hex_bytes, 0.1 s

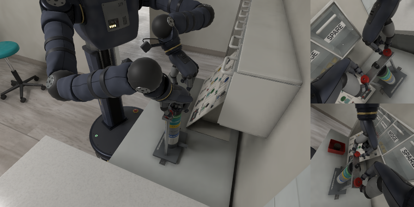R 50 411 402, 1 100 0, 76 -1 65, 0, tips 7 36 122, 15 59 127, 7 45 63, -10 43 56, -22 42 51. L 93 411 515, 0 100 0, -75 0 66, 12, tips 17 -26 124, 16 -61 125, 7 -45 63, -10 -43 56, -22 -42 51. Camera 661, 0 68 74, 100 0 0

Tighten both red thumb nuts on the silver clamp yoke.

800800800800800800FFF800800800800800800800800800800800800800800800800800800800800800FFF800800800800800800800800800800800800800800800
